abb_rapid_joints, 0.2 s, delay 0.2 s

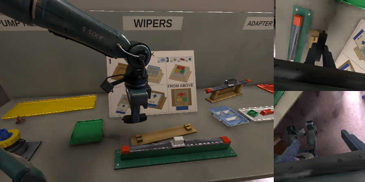R joints 10 132 22 115 -38 97 -147, 285 -304 260, 0 0 -100, 0 -100 0, 110. L joints 151 26 -146 113 -43 63 173, 396 171 110, 0 2 -100, 81 59 1, 17. Torso joints 250. Base. Head 24 29. Camera 112 37 384, 80 36 -49, 41 -91 0
T_ROB_R: MoveAbsJ [10.2,131.7,22.1,115.3,-38.3,96.8,-146.7], vmax, fine, tool0;
T_ROB_R: g_MoveTo 110.0;
T_ROB_L: MoveAbsJ [151.4,25.9,-145.5,113.0,-42.7,62.8,172.8], vmax, fine, tool0;
T_ROB_L: g_MoveTo 17.1;
Set_torso [249.8];
Set_base [0.0,0.0,0.0];
Set_head [24.1,29.1];

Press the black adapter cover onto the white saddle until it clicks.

T_ROB_R: MoveAbsJ [10.2,131.7,22.1,115.3,-38.2,96.8,-146.7], vmax, fine, tool0;
T_ROB_L: MoveAbsJ [144.8,11.0,-137.6,101.3,-35.1,61.5,172.3], vmax, fine, tool0;
T_ROB_L: g_MoveTo 8.2;
Set_base [-0.1,0.2,0.0];
